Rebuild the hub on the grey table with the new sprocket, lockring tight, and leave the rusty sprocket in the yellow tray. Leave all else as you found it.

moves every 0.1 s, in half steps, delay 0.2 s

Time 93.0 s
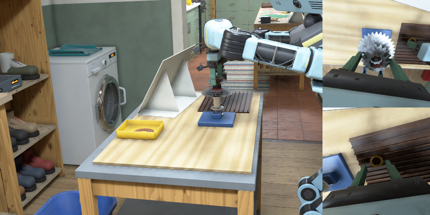C518 R558645730500600500525500597054e619586777 L552613683500600500541500591080e559562607

L498510499
L500510500
L500508500
L500508500
L500506500
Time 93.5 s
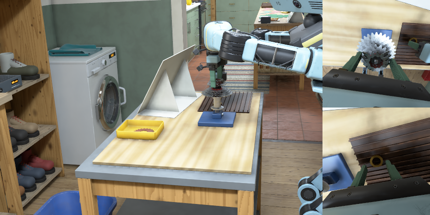C518 R558645730500600500525500597054e619586777 L552616683500600500542500591080e559564606

L500508500
L500510500e501496498
L500510500e501496498
L500508500
R500502500 L500510500
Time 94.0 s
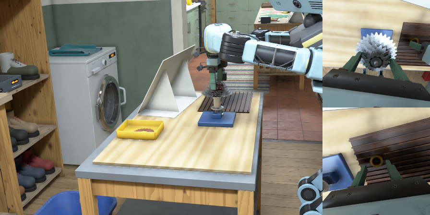C518 R558645730500600500525500597054e619586777 L552618683500600500542500591080e559565606

L500506500
L500502500
hold
hold
R499512502498502499500 L500502500500500500510
R498524504 L500502500500500500509
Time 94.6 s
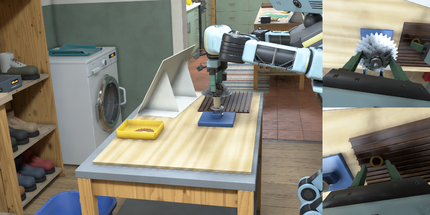C518 R558646730500600500525500597054e619586776 L552620683500600500542500591080e558565606

R498532504
R500532500
R500524500
R500514500 L500500500
R500508500 L500486500
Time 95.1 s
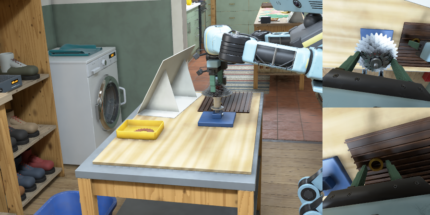C518 R558652730500600500526500597054e619589776 L552620683500600500542500591089e558565606

R500504500500500500460 L500468500
R500500500500500500460 L500444500
R500498500500500500460 L499426497
R500498500500500500490 L499420488
R500500500500500500490 L498424472e508462475
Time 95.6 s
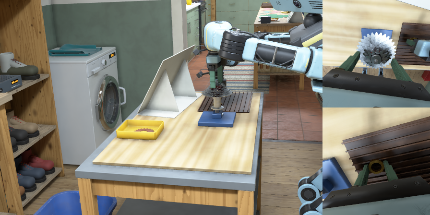C518 R558654730500600500526500597042e619590776 L552614683500600500542500591089e559562606

R501500498500500500490 L498430450e506462452
L498434432500500500500e504466437
L497440420e505472427
L497446411
L497452407
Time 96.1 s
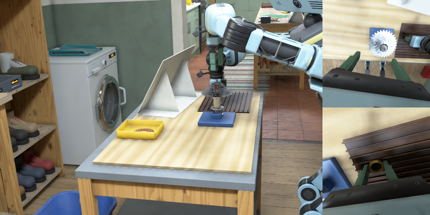C518 R558653730500600500526500597041e619590776 L552594673500600500542500591089e561553597

L498460405
L497472403
L498482401e519502411
L498490405e521506417
L499496417e520510427
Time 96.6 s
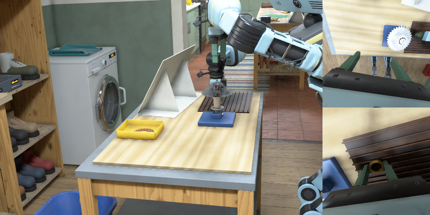C518 R558654730500600500526500597041e619590776 L552582645500600501542500591089e564550570

L499500439
L499500462
L500500482
hold
hold
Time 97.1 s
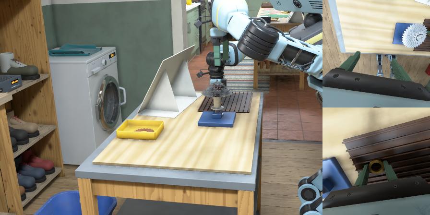C518 R558654730500600500526500597041e619590776 L551581628500600500542500591089e568552557

hold
R500490500
R500476500500498500500
R500452500500488500500
R499432497500476500500
R497412492500468500500
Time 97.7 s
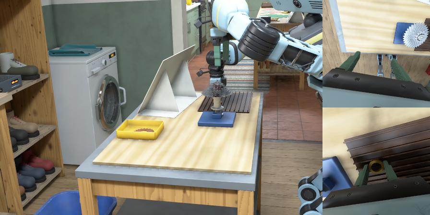C518 R558651730500600500525500597041e619589776 L551581628500600500542500591089e568552557

R496402485500462500500
R497404474500462500500
R496414467500464500500e482456482
R493426456500466500500e477456475
R493440447500468500500
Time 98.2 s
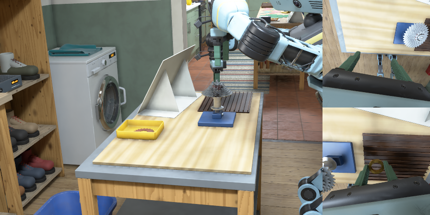C518 R558628727500600500496500600041e618580775 L551581628500600500542500591089e568552557

R493454434500468500500
R491464424500468500500
R488466411500464500500
R487468400500460500500
R488472398499458502500
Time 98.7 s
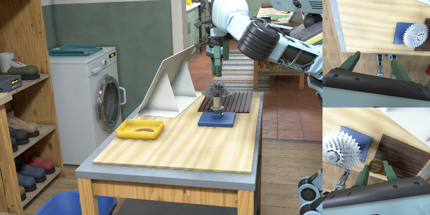C518 R555612709500600500463500593041e606570762 L551581628500600500542500591089e568552557

R490478403499462502500
R492498427500470500500
R493518452500478500500 L500500500
R495530478499488502500
R499530493
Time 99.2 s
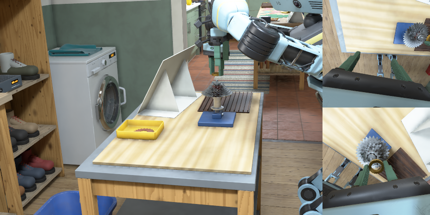C518 R553607686500600500435500576041e598568747 L551581627500600500542500591089e568552557

R500526500
R502518501
R500508500
R499504502500500500500
hold
